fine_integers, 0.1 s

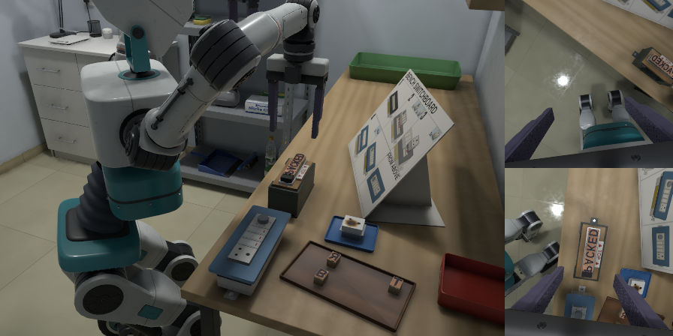R 379 -239 208, 0 0 -100, 72 -69 0, 90. L 367 69 340, 0 0 -100, 0 -100 0, 128. Base. Camera -47 -1021 595, 33 81 -49, 93 -38 1
37883,-23916,20775,28890,12331,5,9014,36685,6907,33956,31406,23,9,12800,0,0,0

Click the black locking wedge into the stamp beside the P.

done
